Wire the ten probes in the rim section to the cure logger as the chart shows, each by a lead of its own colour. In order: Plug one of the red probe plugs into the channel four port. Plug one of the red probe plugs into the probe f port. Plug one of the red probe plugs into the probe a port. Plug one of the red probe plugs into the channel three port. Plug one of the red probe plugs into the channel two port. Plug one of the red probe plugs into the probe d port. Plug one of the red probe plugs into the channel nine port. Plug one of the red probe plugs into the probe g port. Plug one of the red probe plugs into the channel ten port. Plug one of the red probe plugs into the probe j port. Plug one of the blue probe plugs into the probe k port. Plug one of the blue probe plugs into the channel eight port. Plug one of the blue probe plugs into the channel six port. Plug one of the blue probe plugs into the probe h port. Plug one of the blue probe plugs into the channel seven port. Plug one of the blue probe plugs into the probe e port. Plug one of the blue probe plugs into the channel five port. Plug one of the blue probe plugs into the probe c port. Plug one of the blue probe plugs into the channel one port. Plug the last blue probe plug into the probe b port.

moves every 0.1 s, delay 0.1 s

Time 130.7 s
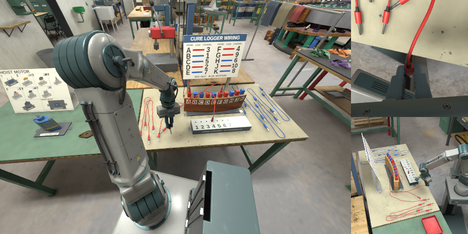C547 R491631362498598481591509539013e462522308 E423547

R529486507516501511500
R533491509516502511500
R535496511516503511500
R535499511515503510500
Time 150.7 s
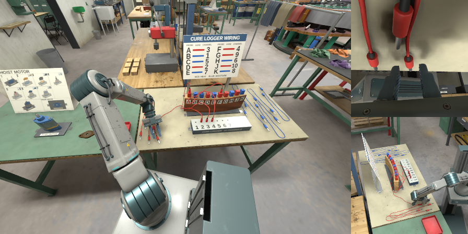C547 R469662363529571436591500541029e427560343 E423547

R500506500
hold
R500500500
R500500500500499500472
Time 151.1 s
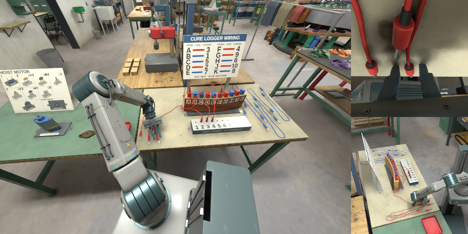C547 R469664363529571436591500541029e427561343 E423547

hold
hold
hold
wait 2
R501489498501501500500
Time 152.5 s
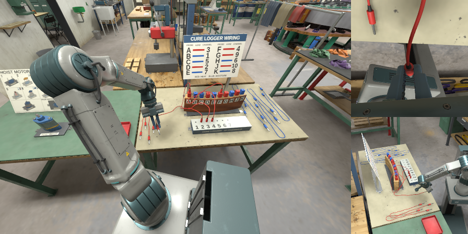C547 R475630362520590462595492530012e442529313 E423547

R537469523517505502500
R540477529518505501500
R542482532518505501500
R543484532518505502500
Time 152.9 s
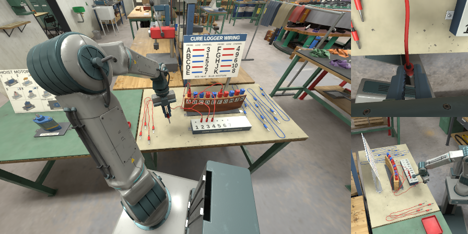C547 R492619373515598485597488520012e453524308 E423547

R544483533519505502500
R544483533519505502500
R544483533519505502500
R544484533519506502500
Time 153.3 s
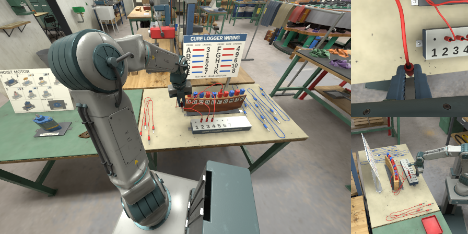C547 R510612386511599510599488509012e461523310 E423547

R544484533519506502500
R543483533519505502500
R544483534519505502500
R544483534519505502500
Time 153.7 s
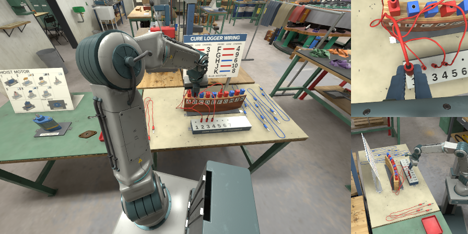C547 R529605400510593535599490498012e469525315 E423547

R544484534519506502500
R542489536519506502500
R539497539519505502500
R529511539517505502500e522515524
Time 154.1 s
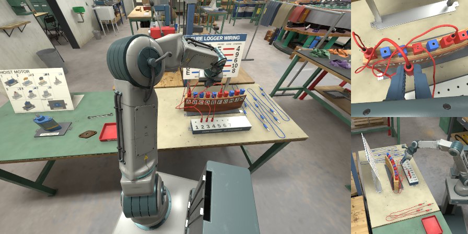C547 R547600415511581558599495488012e479529323 E423547

R518521536515504502500e518515523
R507524528511503501500
R501521518507502501500
R498513509
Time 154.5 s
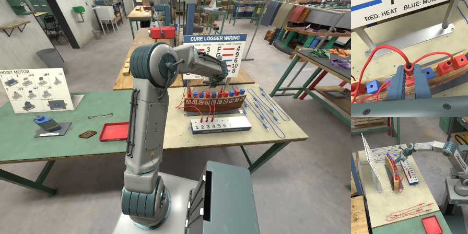C547 R552608427513571570598499483011e484534330 E423547

hold
hold
hold
hold
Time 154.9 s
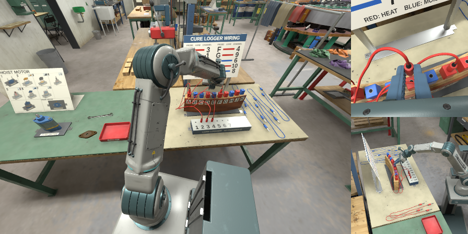C547 R551609428513570570598500482012e485535331 E423547

hold
hold
R499507499
R499513497
R498511493
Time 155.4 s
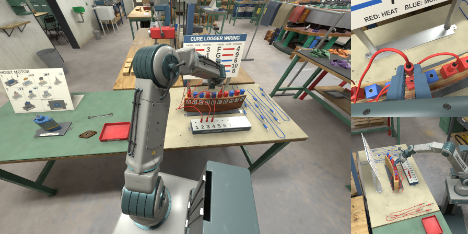C547 R551611428512570570598500483012e485535331 E423547

R496504487
R494500481
R493500479
R495501483
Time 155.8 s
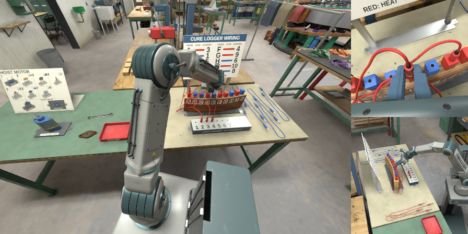C547 R549613422513570570598500483012e485532326 E423547

R497500490
R501499504
R506498516
R507498521
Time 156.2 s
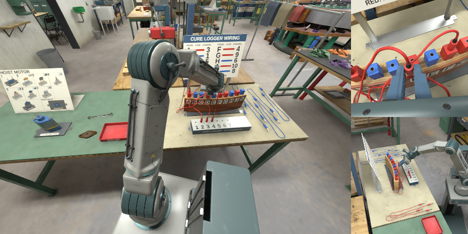C547 R549613420512570570598500483012e485532327 E423547

R506497518
R503497510
hold
hold
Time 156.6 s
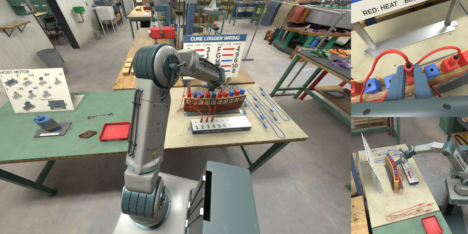C547 R551612426512570570598500483012e485534330 E423547

hold
R500501500
R501502500
R501504500
R500506500
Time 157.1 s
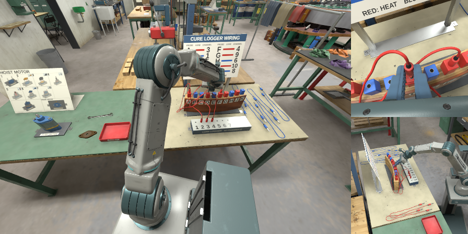C547 R551613426513570570598500483012e486535331 E423547

R500509499
R500512499
R500516500
R498524500
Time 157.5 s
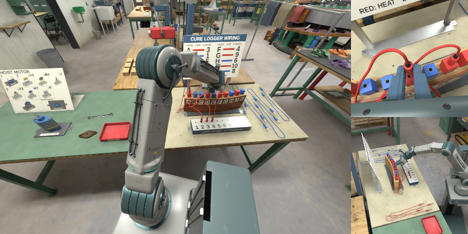C547 R552615426514569572598499482012e487535331 E423547

R497531500
R496536502
R497528502
R497522500
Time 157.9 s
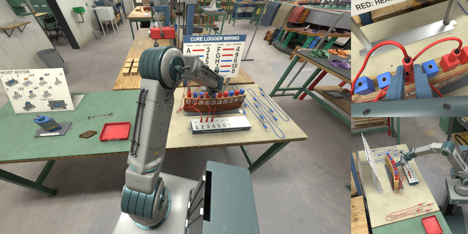C547 R552620427514567573598499482011e489537333 E423547

R500503502
R499498500
R499497500
hold
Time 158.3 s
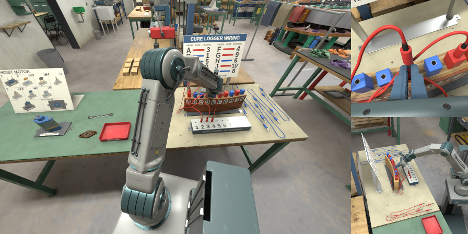C547 R551622426513570570598500483005e488537333 E423547

R500498500
hold
R500498500
R500491495
